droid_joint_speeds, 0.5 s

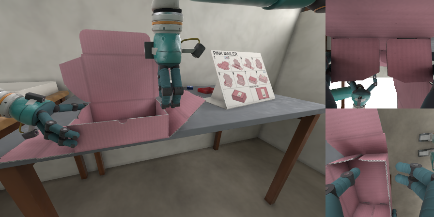R joints 101 57 -68 116 -98 91 86, 473 -114 114, 16 -3 -99, -98 9 -16, 63, tips 0 -46 145, 12 35 136, -12 34 136. L joints 62 55 -44 80 -48 58 4, 543 101 47, 1 -92 -40, 100 -1 5, 126, tips 0 95 130, 12 -86 138, -12 -86 138. Torso joints 414. Base. Camera 189 -26 203, 90 -26 -36, -28 -96 0

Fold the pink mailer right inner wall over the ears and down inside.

[-0.13, 0.40, -0.01, 0.64, -0.45, 0.02, 0.43, 0.60, 0.000, 0.015, -0.019, 0.000, -0.004, -0.004, 0.000, -0.004, -0.004, 0.00, 0.00, 0.00, 0.00, 0.00, 0.00, 0.00, 0.00, 0.000, -0.002, 0.001, 0.000, 0.000, 0.000, 0.000, 0.003, 0.000, 0.000, 0.000, 0.000, 0.000]
